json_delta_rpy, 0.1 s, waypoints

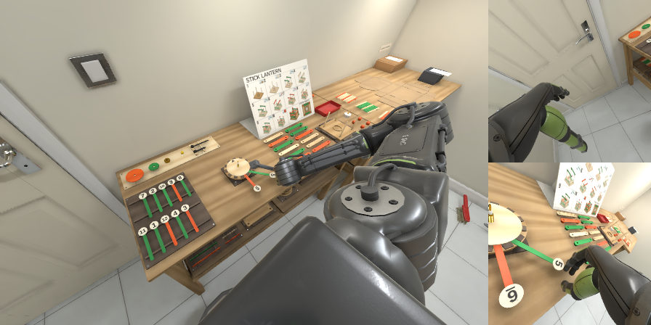R 311 -444 26, 4 -5 -100, 50 -86 6, 18, tips 15 31 124, 24 63 125, 6 63 125, -10 40 66, -22 39 60. L 323 493 345, 0 0 -100, -100 0 0, 96, tips 15 12 123, 21 -106 124, 4 -106 125, -13 -107 122, -28 -104 102. Base. Head -41 48. Camera 80 -51 606, 50 -44 -74, -66 -75 0

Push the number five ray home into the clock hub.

{"right": {"position": {"x": 5.3, "y": 4.7, "z": 1.2}, "rotation": {"roll": 0.0, "pitch": -0.2, "yaw": -0.2}, "thumb": {"thumb_x": 0.1, "thumb_y": 0.0, "thumb_z": -0.1}, "index": {"index_x": 0.1, "index_y": 0.2, "index_z": 0.1}, "middle": {"middle_x": 0.0, "middle_y": 0.3, "middle_z": -0.3}, "ring": {"ring_x": 0.1, "ring_y": 0.2, "ring_z": -0.4}, "little": {"little_x": 0.8, "little_y": 0.2, "little_z": -0.5}}, "left": {"position": {"x": 0.3, "y": 0.2, "z": -0.2}}, "base": {"forward": -0.2, "left": 0.7, "turn_left": 0.0}, "head": {"pan": 0.4, "tilt": 0.0}}
